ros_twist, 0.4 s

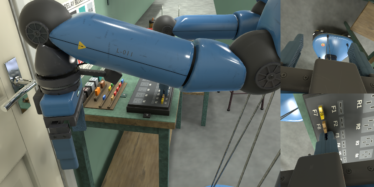R 332 -207 866, 0 0 -100, 97 -26 0, 4. L 558 172 988, 0 0 -100, 0 -100 0, 94. Base. Camera 438 538 1303, -2 -86 -51, -100 5 -4

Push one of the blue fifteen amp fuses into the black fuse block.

right_twist: {linear: {x: -0.001, y: 0.000, z: 0.003}, angular: {x: 0.00, y: -0.01, z: 0.00}}
right_gripper: {position: 0.019}
left_twist: {linear: {x: 0.000, y: 0.000, z: 0.000}, angular: {x: 0.00, y: 0.00, z: 0.00}}
left_gripper: {position: 0.094}
cmd_vel: {linear: {x: 0.000, y: 0.000}, angular: {z: 0.000}}
